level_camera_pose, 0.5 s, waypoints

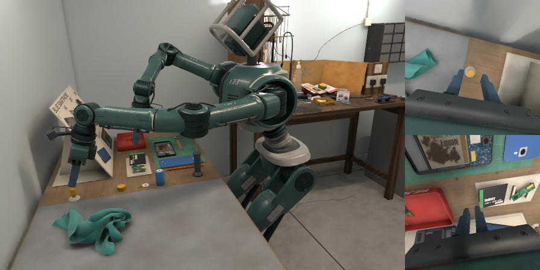R -280 417 1136, -23 97 -11, 35 -2 -94, 13. L -403 418 826, -34 94 -9, -25 0 97, 40. Base. Camera 480, -1 33 94, 100 4 0
R430604534477597489535498406013 L399604456466594491475500597040 B500500500

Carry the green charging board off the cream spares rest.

R437604512490599499471496404013 L399604457466594491475500597040
